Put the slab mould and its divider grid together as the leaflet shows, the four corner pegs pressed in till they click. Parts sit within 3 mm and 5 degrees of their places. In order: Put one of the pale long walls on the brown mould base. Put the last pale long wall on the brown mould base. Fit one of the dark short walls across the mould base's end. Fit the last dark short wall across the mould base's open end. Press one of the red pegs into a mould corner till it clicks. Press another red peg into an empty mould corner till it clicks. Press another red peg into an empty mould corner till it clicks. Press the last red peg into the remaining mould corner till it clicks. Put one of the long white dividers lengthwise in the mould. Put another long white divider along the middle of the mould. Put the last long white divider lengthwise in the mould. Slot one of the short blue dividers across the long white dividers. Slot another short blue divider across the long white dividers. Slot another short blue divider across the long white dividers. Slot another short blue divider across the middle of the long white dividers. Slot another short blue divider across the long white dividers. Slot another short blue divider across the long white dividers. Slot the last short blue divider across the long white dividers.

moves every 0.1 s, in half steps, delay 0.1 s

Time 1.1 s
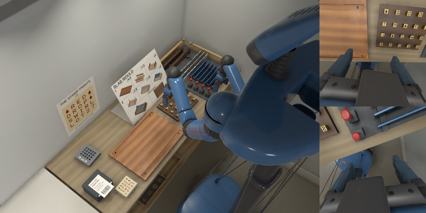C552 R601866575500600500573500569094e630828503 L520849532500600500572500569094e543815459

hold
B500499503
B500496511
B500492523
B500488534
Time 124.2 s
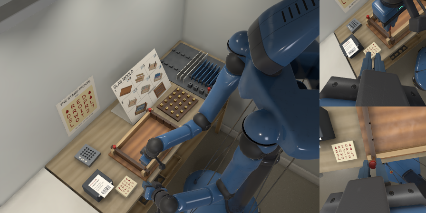C552 R483859437478596515559501580018e557822476 L485838397457562566588545515010e577832390

R498504501
R501506502
R500506500
R500506500
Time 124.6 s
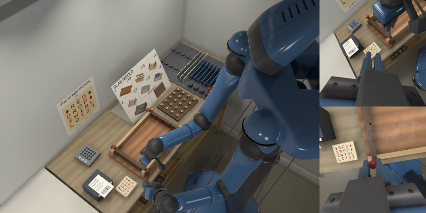C552 R483861437477596515559501580018e557822476 L485838398457562566588545515010e577832390

R500506500
R500506500
R500506500
hold
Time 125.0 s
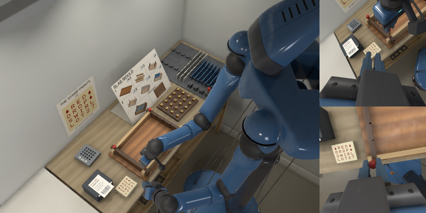C552 R482861437477596516560501580018e557822476 L485838397457562566588545515010e577832390

hold
R500498500
R500490500500500500500
R500488500
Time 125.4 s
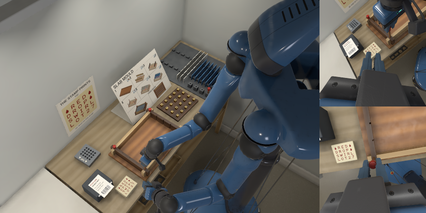C552 R482861437477596515559501580018e557822476 L485838397457562566588545515010e577832390

R501492502
hold
R500498500
hold
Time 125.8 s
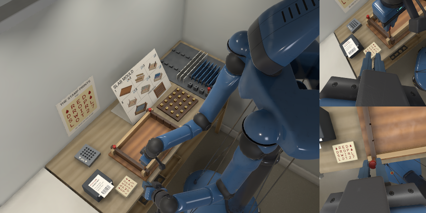C552 R483860437477596516559501580018e557822476 L485838397457562566588545515010e577832390

hold
hold
R500502500
R502504499
R503506500
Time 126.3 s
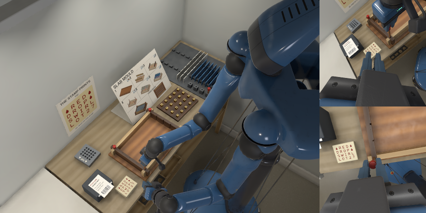C552 R482860437477596516560501580018e557822476 L485838397457562566588545515010e577832390

R501506502
R500506500
R500506500
R500506500
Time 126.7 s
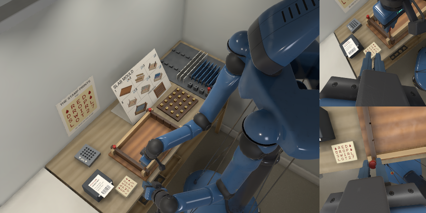C552 R483861437477596516560501580018e557822476 L485838397457562566588545515010e577832390

R500506500
hold
hold
R500498500
R500490500501500502500
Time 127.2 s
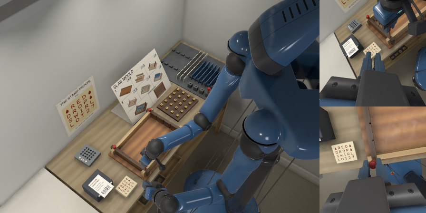C552 R483861437477596516560501580018e558822476 L485838398457562566588545515010e577832390

R498486501501500502500
hold
R501496502
hold
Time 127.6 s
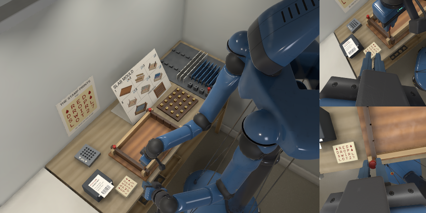C552 R482860437476596516559501580018e557822476 L485838397457562566588545515010e577832390

hold
hold
R500502500
R502504499
R503504500
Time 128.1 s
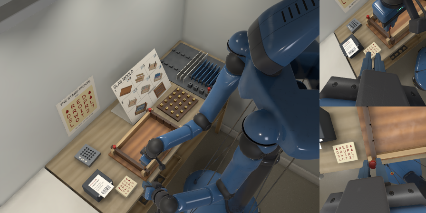C552 R482860437476596516560501580018e558822476 L485838397457562566588545515010e577832390

R501504502
R500506500
R500506500499500498500
R500506500
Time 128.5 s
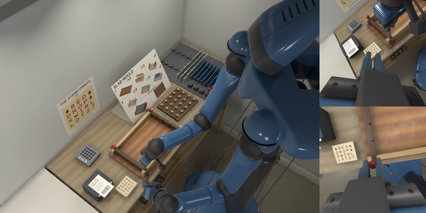C552 R483861437476596516559501580018e558822476 L485838397457562566588545515010e577832390

R500506500
hold
hold
R500500500
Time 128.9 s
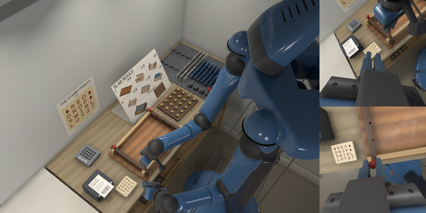C552 R483862437477596516559501580018e558822476 L485838397457562566588545515010e577832390

hold
R500502500
R500512500501500502500
R502524499
R503524500501500502500
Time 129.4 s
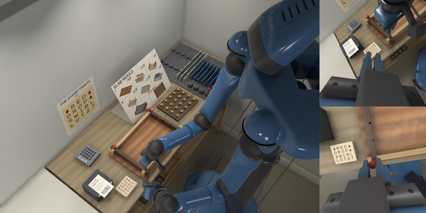C552 R483865437476596516559501580018e558822476 L485838397457562566588545515010e577832390

R501518502
R500514500
R500514500
R500516500
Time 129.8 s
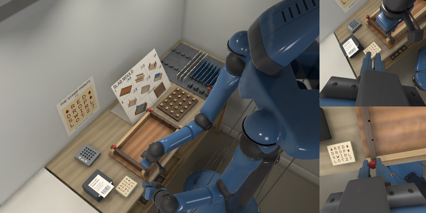C552 R483868437476596517560501580018e559823477 L485838398457562566588545515010e577832390

R500518500
R500522500
R501532502
R501542504
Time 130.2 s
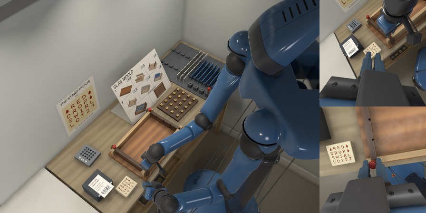C552 R483871437475595516559502580019e559823477 L485837397457562566588545515010e577832390

R501542504
R500538503
R501532502
R501522502
